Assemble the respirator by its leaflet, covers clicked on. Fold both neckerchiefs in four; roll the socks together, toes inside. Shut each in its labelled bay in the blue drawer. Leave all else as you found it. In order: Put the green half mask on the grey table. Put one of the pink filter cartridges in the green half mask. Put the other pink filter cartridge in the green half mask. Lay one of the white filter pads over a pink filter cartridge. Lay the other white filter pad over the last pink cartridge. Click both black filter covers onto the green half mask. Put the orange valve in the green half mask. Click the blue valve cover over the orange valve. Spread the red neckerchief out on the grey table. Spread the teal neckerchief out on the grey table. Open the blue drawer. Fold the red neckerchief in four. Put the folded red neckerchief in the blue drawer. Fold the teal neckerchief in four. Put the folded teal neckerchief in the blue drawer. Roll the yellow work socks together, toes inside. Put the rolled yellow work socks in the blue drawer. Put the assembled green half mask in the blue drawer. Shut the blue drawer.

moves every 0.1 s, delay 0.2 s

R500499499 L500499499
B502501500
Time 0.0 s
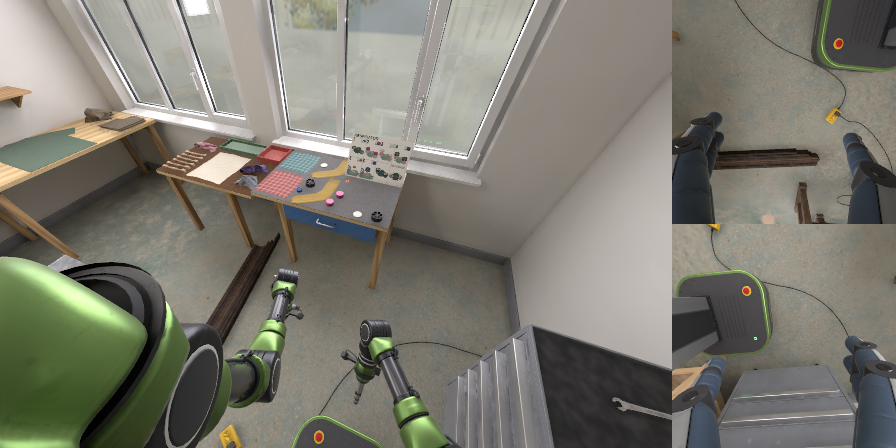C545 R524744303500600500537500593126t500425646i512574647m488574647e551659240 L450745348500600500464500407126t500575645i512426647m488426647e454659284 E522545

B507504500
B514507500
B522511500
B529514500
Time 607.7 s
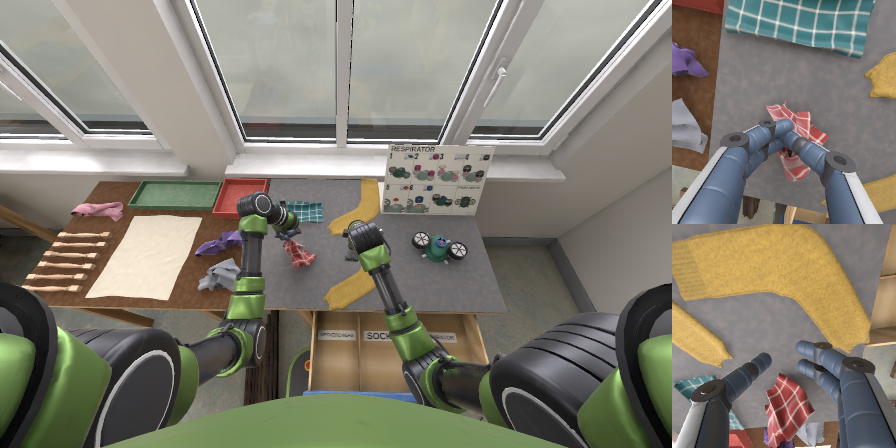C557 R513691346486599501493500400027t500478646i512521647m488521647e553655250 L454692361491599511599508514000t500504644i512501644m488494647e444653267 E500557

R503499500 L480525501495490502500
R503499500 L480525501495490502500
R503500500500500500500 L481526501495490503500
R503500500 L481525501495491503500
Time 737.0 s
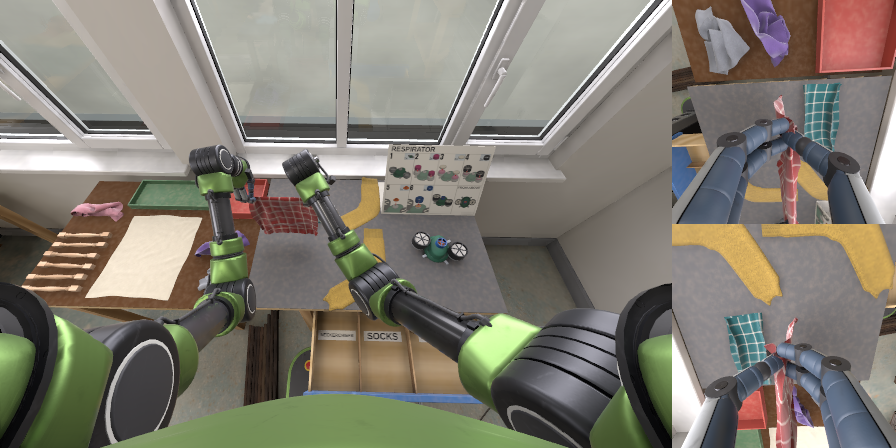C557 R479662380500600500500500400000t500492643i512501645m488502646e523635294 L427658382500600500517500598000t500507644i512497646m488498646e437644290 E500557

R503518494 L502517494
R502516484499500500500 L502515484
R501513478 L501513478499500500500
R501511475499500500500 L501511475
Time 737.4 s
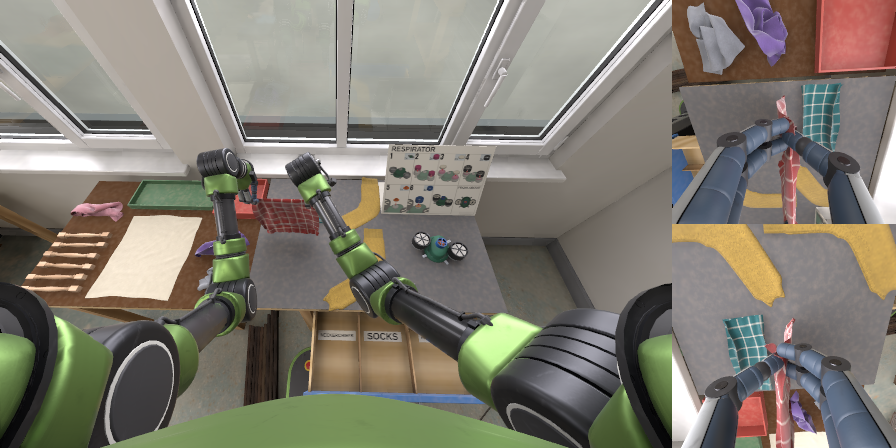C557 R480668380500600498500498400000t500492643i512501645m488502646e524637292 L428664382499600498517502598000t500507644i512497646m488498646e438646287 E500557

R501512474 L500512475
R501514476498500500500 L500514476499500501500
R501515477 L500515478
R501517478 L500517478498500501500
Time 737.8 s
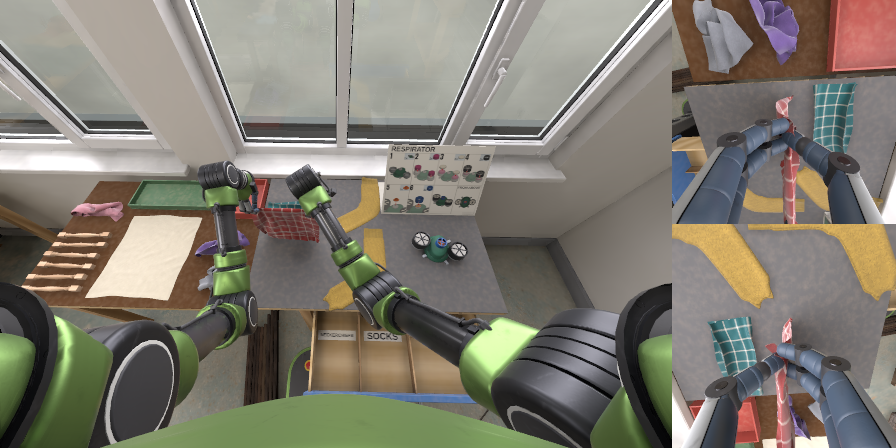C557 R479673373500600497500497400000t500492643i512501645m488502646e526641287 L428669375500600498517502598000t500507644i512497646m488498646e439649280 E500557

R501517479499500500500 L500517478
R501518479498500500500 L500517478498500500500
R501517479 L500517479
R501517479 L500518479499500500500
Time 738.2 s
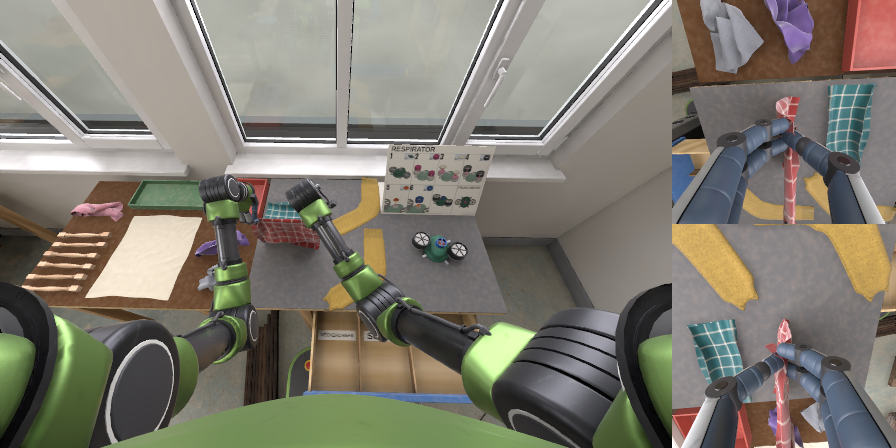C557 R479678365500600496500496400000t500492643i512501645m488502646e528644281 L428675367499600496517504598000t500507644i512497646m488498646e440651272 E500557

R501518479499500500500 L500518479499500500500
R501518478 L501518478
R501518478498500500500 L501518478499500501500
R501517479 L500517479499500501500
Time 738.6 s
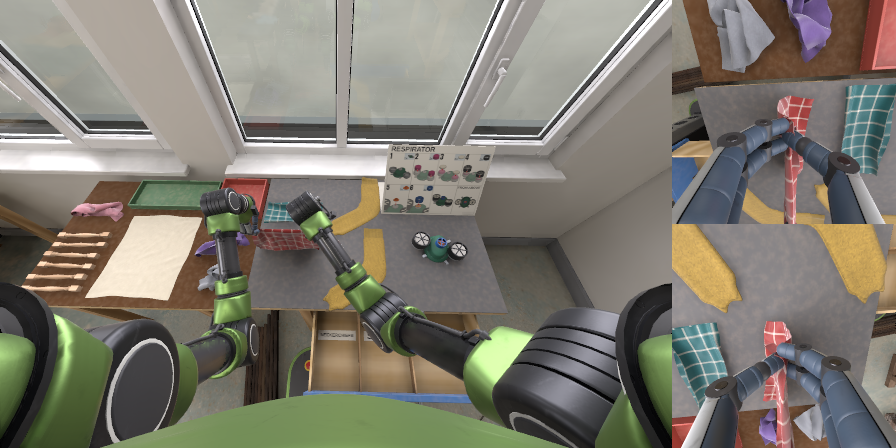C557 R479686358500600494500494400000t500492643i512501645m488502646e531647276 L427682359499600494517506598000t500507644i512497646m488498646e441653265 E500557

R501517479 L500517479498500501500
R500517479499500500500 L500518479
R500518479 L500518479
R501518479498500500500 L500518478499500500500
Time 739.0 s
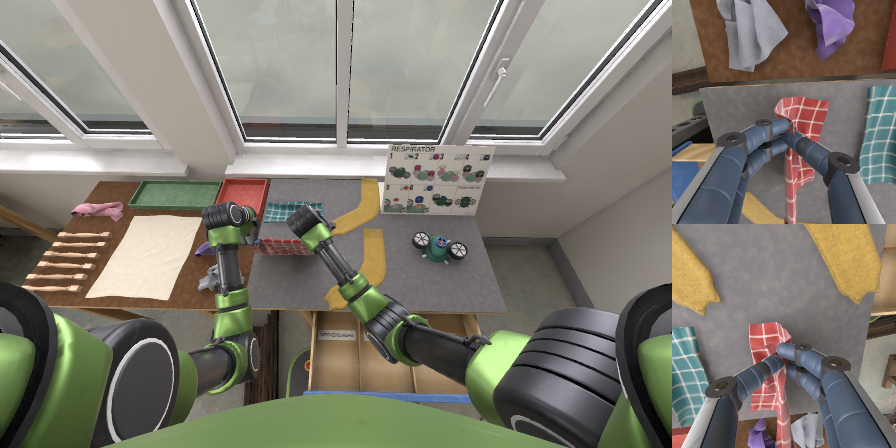C557 R479691350500600493501493400000t500492643i512501645m488502646e534649270 L428687352498600493517507598000t500507644i512497646m488498646e443655256 E500557

R501518479 L500517478
R501518479 L500517478499500500500
R501518479499501500500 L500518478498500501500
R501518478 L500518479
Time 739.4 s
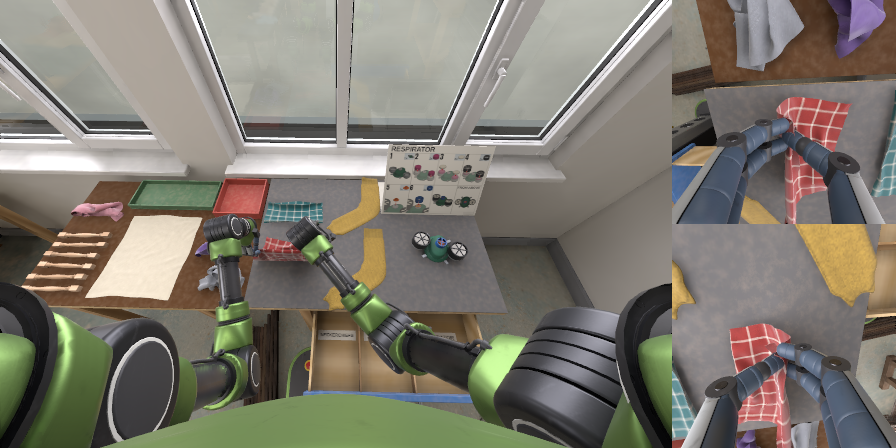C557 R479697344500600491501491400000t500492643i512501645m488502646e536651266 L427694345499600492517508598000t500507644i512497646m488498646e444655249 E500557

R500517478498500500500 L500518479
R501518478 L500518479499500500500
R501517479 L500517479499500500500
R501517479499500500500 L500517478
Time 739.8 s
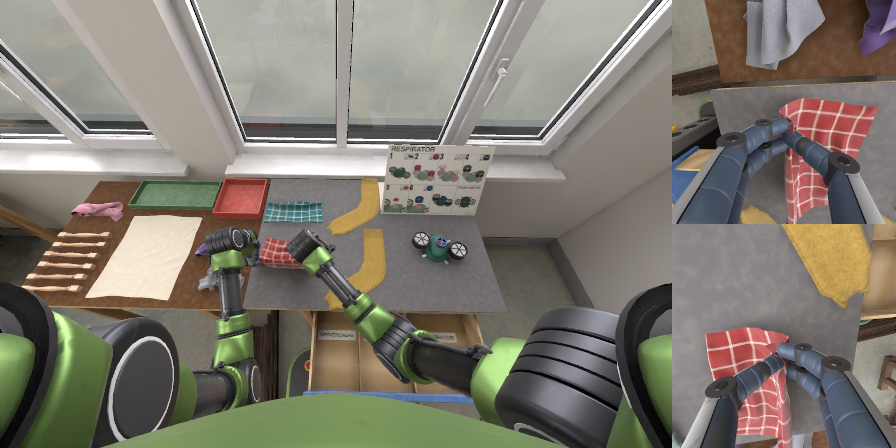C557 R479704336501599489500489401000t500492643i512501645m488502646e539652262 L427701337498599490517510598000t500507644i512497646m488498646e446655242 E500557

R500516480 L499517478499500501500
R500513482498500500500 L499517478498500501500
R501511483 L500517478
R501508486 L500516480
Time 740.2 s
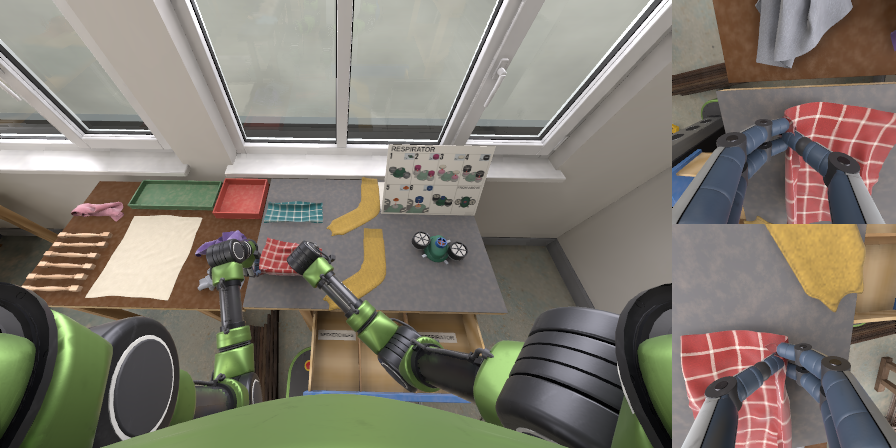C557 R479709330501599488500488401000t500492643i512501645m488502646e541653259 L427706331498599489517511598000t500507644i512497646m488498646e447655236 E500557

R501507488 L500514481499500500500
R501505490499500501500 L500511485
R501503492 L500508488
R501501495 L500505493
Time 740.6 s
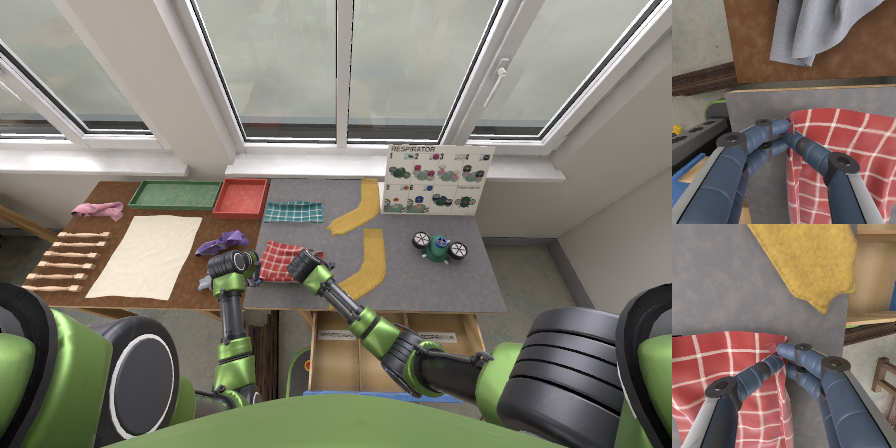C557 R479712325501599487501487401000t500492643i512501645m488502646e542654257 L427712324498599487517513598000t500507644i512497646m488498646e449654231 E500557

hold
hold
hold
R500500499498501500500t500522488i500485492 L500500499498500501500t500477486
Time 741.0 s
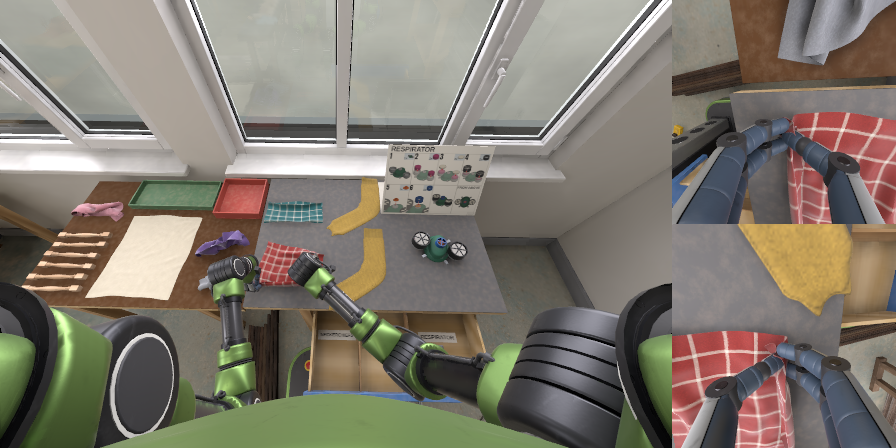C557 R479713324500599486501486401000t500492643i512501645m488502646e543654256 L427714322498599487517513598000t500507644i512497646m488498646e450654230 E500557

R500501498496501500500t500514492i500493495m500491494 L500501499495500502500t500486492i500510494m500509494
R500502498495501500500t500497499i500509500m500508499 L500501498494500502500t500503498i500494499m500492499
R501502497494500500500t500486502i500520502m500519501 L500502498494500502500t500515501i500482501m500481501
R501502495493500500500t500483503i500521503m500520502 L500501497493500501500t500518502i500480501m500479502
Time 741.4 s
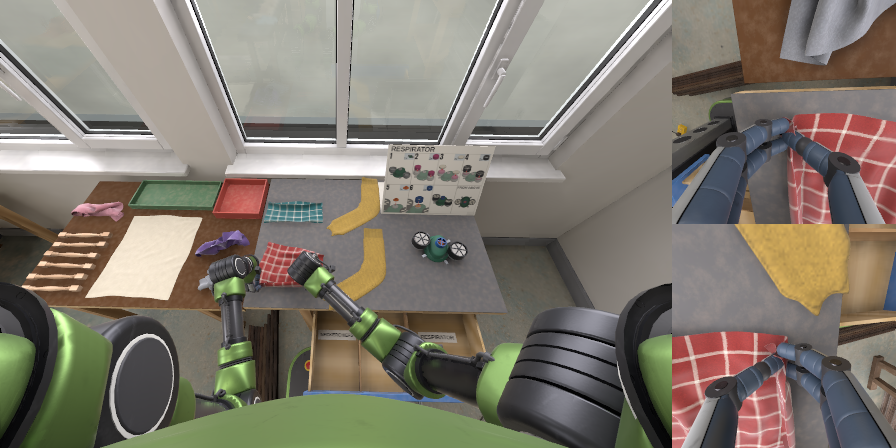C557 R478714323500598482500482402000t500491643i512505644m488506645e542654257 L427714322496598482516518597000t500508643i512494645m488495645e449654231 E500557

R501501492492500500500i500516502m500516502 L501501495492500501500
R500500490492500500500t500494501i500506501m500507501 L501500493491500501500t500506501i500493500m500493500
R500499487492500500500i500501500m500502500 L501500492492500502500i500499500m500499500
R499498485492500500500 L500499490492500502500
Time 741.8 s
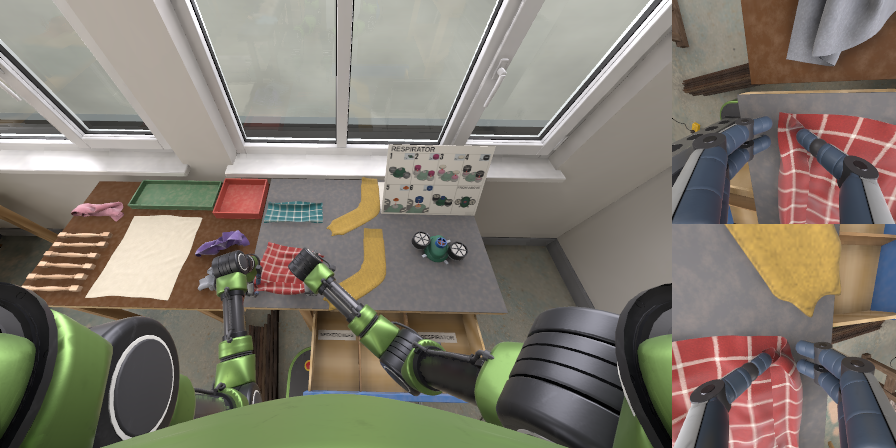C557 R479715321500597474500474403030t500476646i512523647m488523647e541653259 L427715320495597474516526595030t500524645i512477646m488477647e448655234 E500557

R500497484493500500500 L500497489493500501500
R500493485 L500493489
R500489487 L501489491
R500483491501500500500 L501483493501500500500
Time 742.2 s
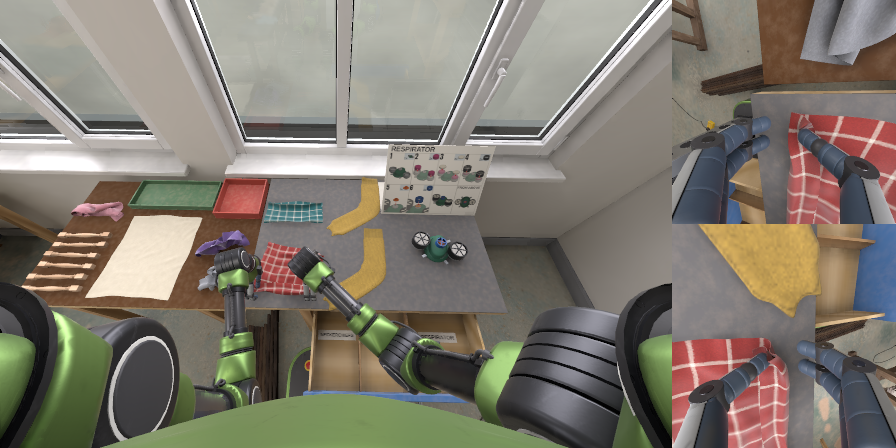C557 R478714316500594466500466406030t500476646i512523647m488523647e541653258 L426714317494594467516534593029t500524646i512478646m488477647e447655235 E500557

R501478495504500500500 L501477496504500500500
R501473502509500500500 L501472501509500499500
R501471506512500500500 L501471504513500498500
R500478506510500500500 L501478504
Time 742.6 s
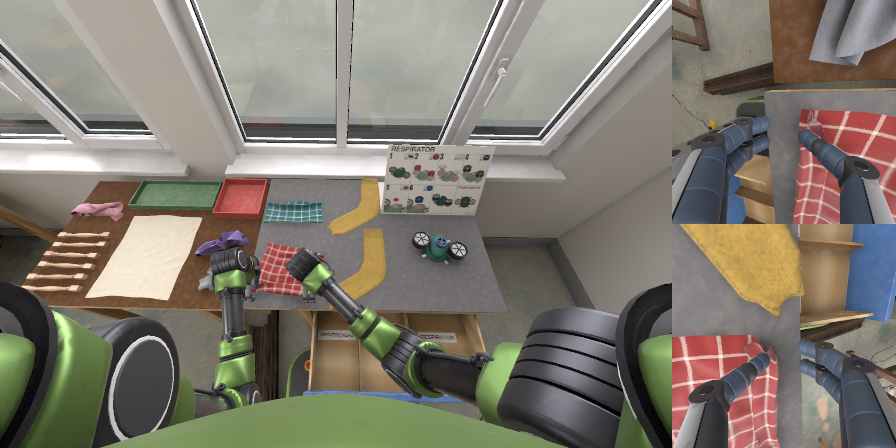C557 R478707314500595470500470405030t500476646i512523647m488523647e543654256 L426707316494595470516530594029t500524646i512478646m488478647e448654232 E500557

R501488503506500500500 L500488502506501499500
R501496501
hold
hold
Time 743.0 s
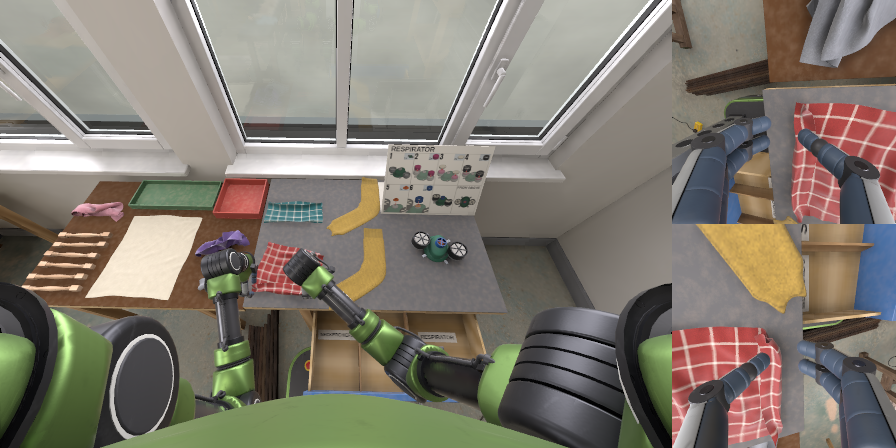C557 R478702316500598479500479402030t500476646i512523647m488523647e543654255 L426702318496598479517521596029t500524646i512478646m488478647e449654230 E500557

L501499499
R500500500501501500500 L501499501
R501501504502501500500 L502500507502500500500
R501502508504502500500 L502501514504499499500
R501502513505503500500 L502502520505499499500
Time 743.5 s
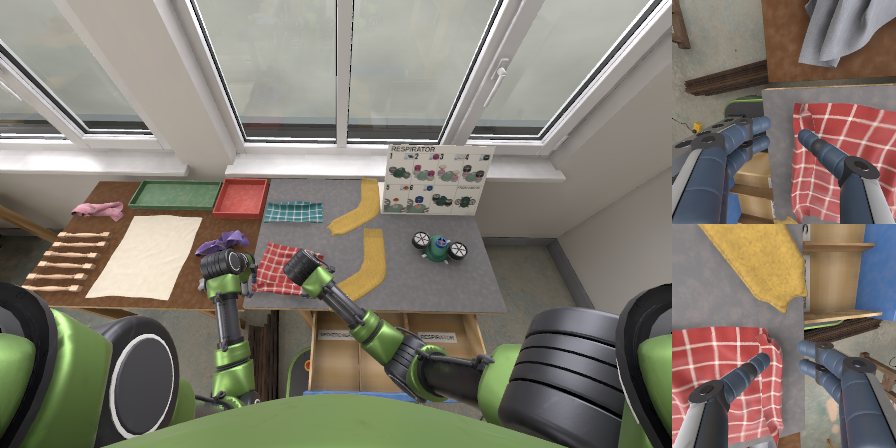C557 R478702317500598480499480402030t500476646i512523647m488523647e543654255 L427702318496598480517521596029t500524646i512478646m488478647e449654230 E500557

R501502515506504500500 L502502523506500499500
R501502517507504499500 L502502526507500499500
R501503517507504499500 L503502527507500498500
R501503517507504499500 L503502528507500498500
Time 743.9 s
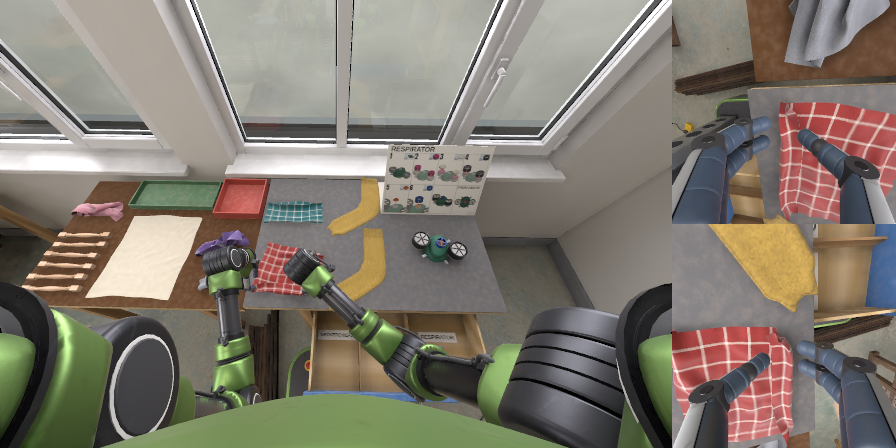C557 R478703321500599485496485401030t500476646i512523647m488523647e543654256 L427703325497599485517515597029t500524646i512478646m488478647e448654234 E500557

R501503517507504500500 L503502527507500499500
R501503516507504500500 L503502524507500499500
R502502513506503500500 L503502520506500499500
R501501510505503500500 L502501516505500499500
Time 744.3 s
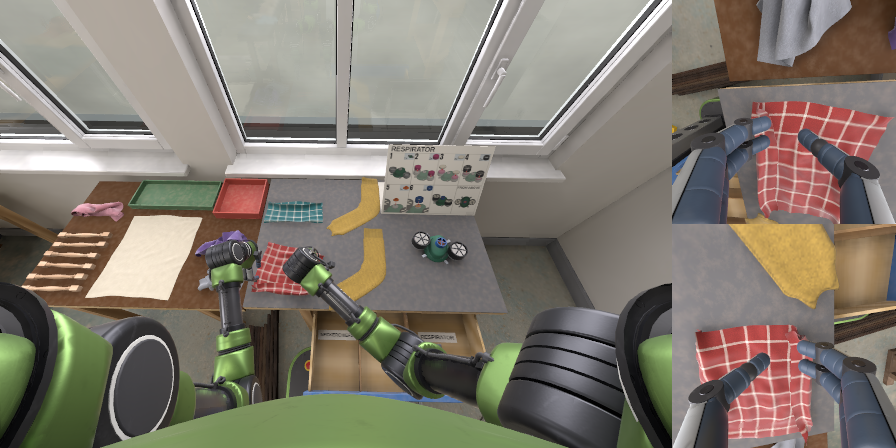C557 R479704328500600493491493401030t500476646i512523647m488523647e542653257 L428704335499600493517507598029t500524646i512478646m488478647e447655238 E500557

R501501506 L501501511
hold
hold
hold
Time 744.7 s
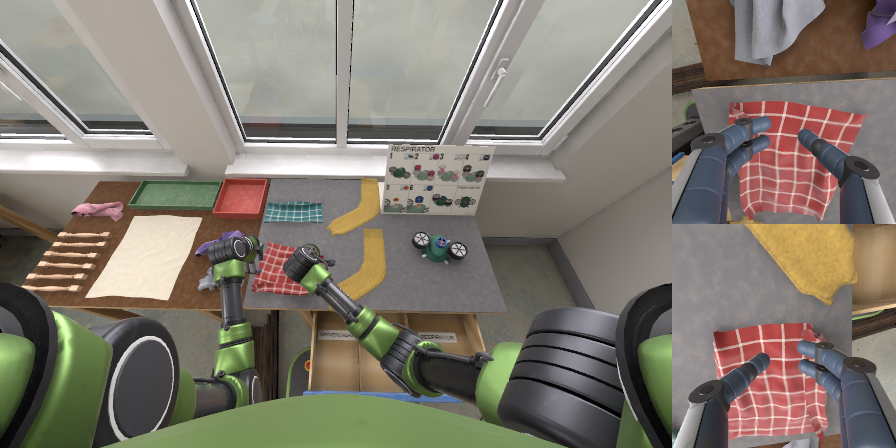C557 R479705331500600498488498401030t500476646i512523647m488523647e541653257 L428705340500600498517502599029t500524646i512478646m488478647e446655240 E500557

L501499499
R501499499
hold
R502503499 L500503499500501500500
R503508499500501500500 L499508498500502500500
R505514499500502500500 L498514498500504500500
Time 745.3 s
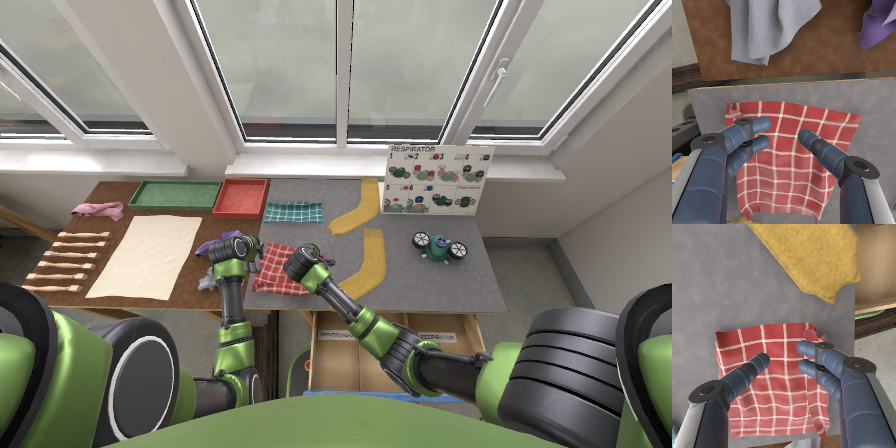C557 R479705331500600498488498401030t500476646i512523647m488523647e541653257 L428705340500600498517502598029t500524646i512478646m488478647e446655240 E500557

R505518499500503500500 L497518497500505500500
R505521499500503500500 L498520497500505500500
R504521499 L499521498500504500500
R503518499500502500500 L499518498
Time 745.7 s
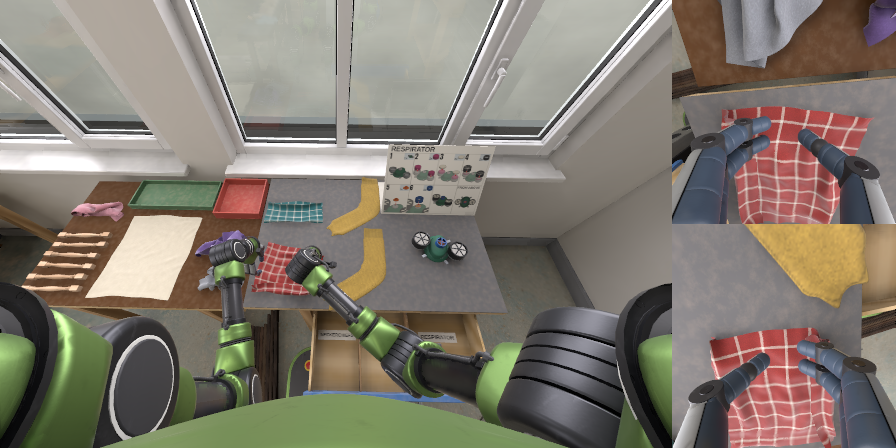C557 R480710331500600498485498401030t500476646i512523647m488523647e542653257 L427711340500600498522502597029t500524646i512478646m488478647e446655241 E500557

R502513499 L500513499
R501507499
hold
hold
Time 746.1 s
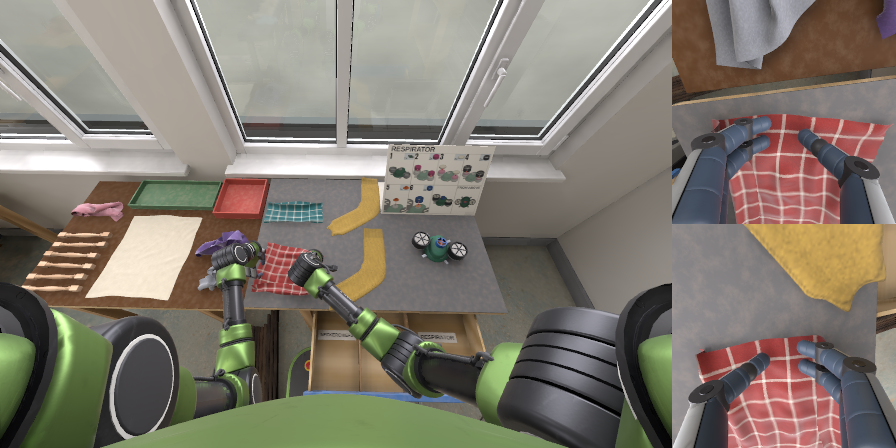C557 R481716331500600498484498401030t500476646i512523647m488523647e542653257 L427716340500600498524502597029t500524646i512478646m488478647e446655241 E500557

hold
L500500499
R501501499 L500501499
R501503499 L500503499
R501504499 L501504499
R500505499 L501504499
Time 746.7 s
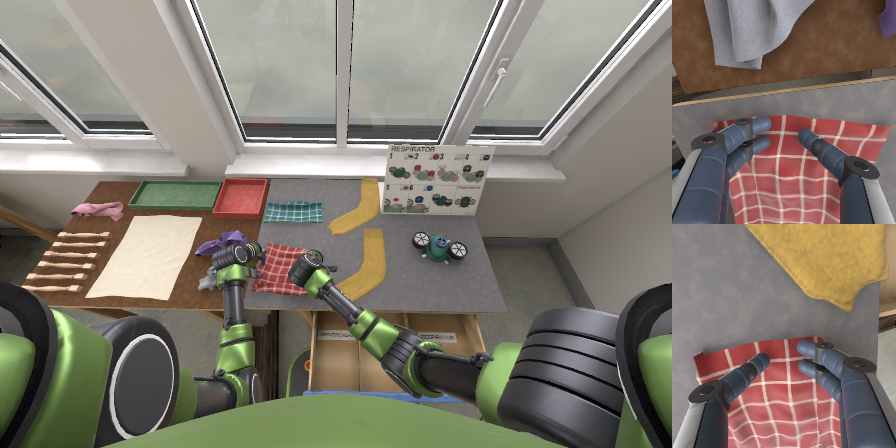C557 R481716331500600498484498401030t500476646i512523647m488523647e542653257 L427716340500600498524502597029t500524646i512478646m488478647e446655241 E500557

R500505499 L501504499
R500505499 L501505499
L501504499
hold
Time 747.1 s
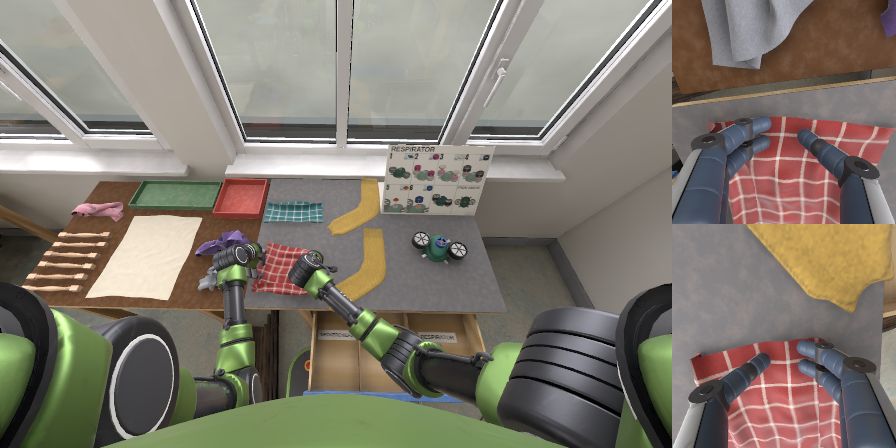C557 R481717331500600499484499401029t500477645i512522647m488523647e542653257 L427717340500600498524502597028t500523645i512478646m488478647e446655241 E500557

R500504499
Rm500499500
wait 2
Rt500504500i500495500m500495500 Lt500496500i500504500m500505500
L500503498
R500503499t500504500i500495500m500495500 Li500504500m500505500
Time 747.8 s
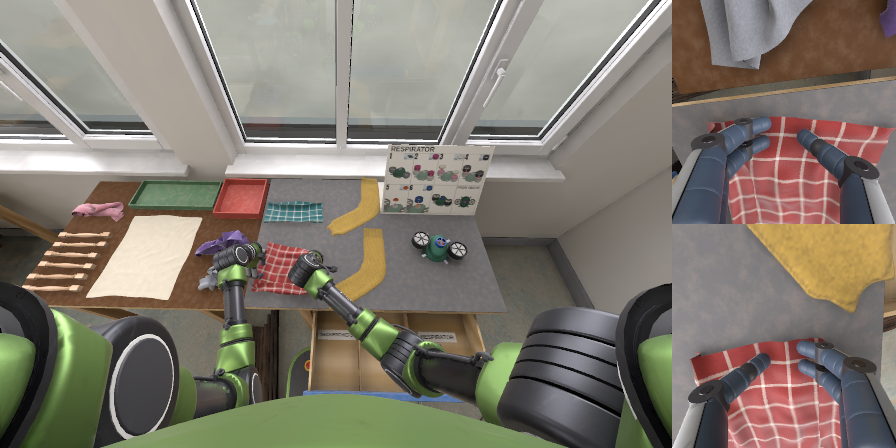C557 R481717332500600499483499401029t500477645i512522647m488522647e541653258 L427717340500600498524502597028t500523645i512478646m488478647e446655242 E500557

R501503498t500504500i500495500m500495500 Lt500496500i500504500m500505500
Rt500504500i500495500m500495500 Lt500496500i500504500m500505500
Rt500504500i500495500m500495500 L500504497i500504500m500505500
Rt500504500i500495500m500495500 Lt500496500i500504500m500505500
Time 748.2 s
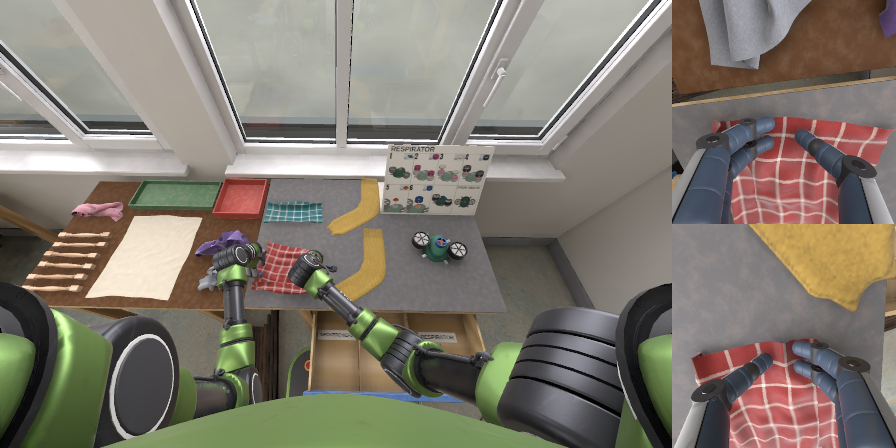C557 R480717332500600499484499401019t500480645i512516646m488516647e541653258 L427717340500600499524502597020t500520645i512483646m488483646e446655241 E500557

Rt500504500i500495500m500495500 Lt500496500i500504500m500505500
R501504498t500504500i500495500m500495500 L501503497t500496500i500504500m500505500
Rt500505500i500495500m500495500 Lt500496500i500504500m500505500
Ri500495500m500495500 L501504498t500496500i500504500m500505500
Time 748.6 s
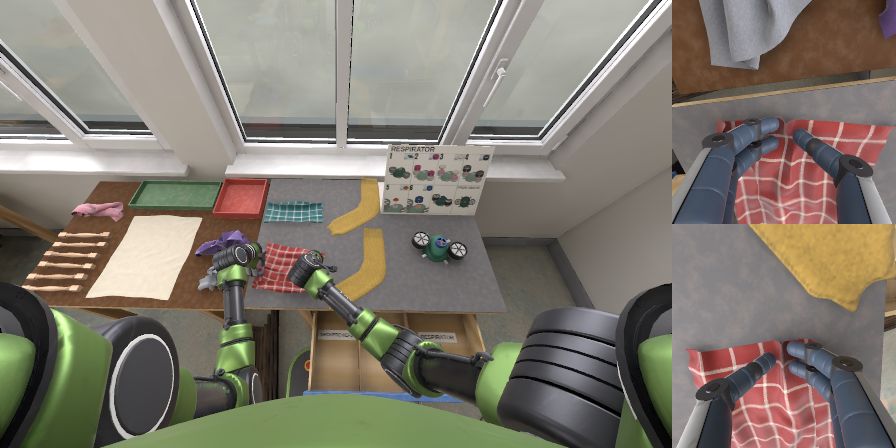C557 R480717332500600499484499401010t500483645i512510646m488511647e541653258 L427717340500600499524501597012t500517645i512487646m488488647e446655241 E500557

Rt500505500i500495500m500495500 Lt500496500i500504500m500505500
R501503497t500505500i500495500m500495500 Lt500496500i500504500m500505500
Ri500495500m500495500 Lt500496500i500504500m500505500
R501504497t500505500m500495500 L500503497t500496500i500504500m500505500
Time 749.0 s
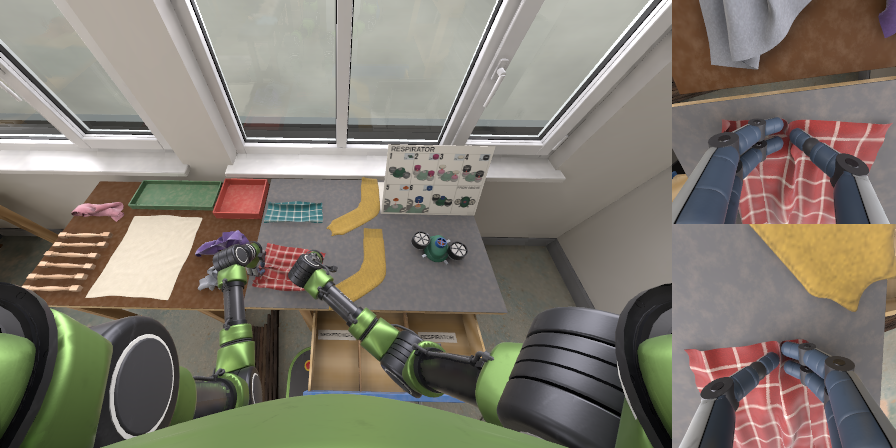C557 R480717332500600499484499401001t500487645i512505646m488505647e541653258 L427717340500600499524501597004t500514645i512492646m488494647e446655241 E500557

Rt500506500 Lt500495500i500504500
Rt500507498i500495498m500495498 Lt500495500i500504500m500503500
R501504497t500517492i500487494m500487493 L500504498t500494500i500505500
Rt500526485i500479489m500479488
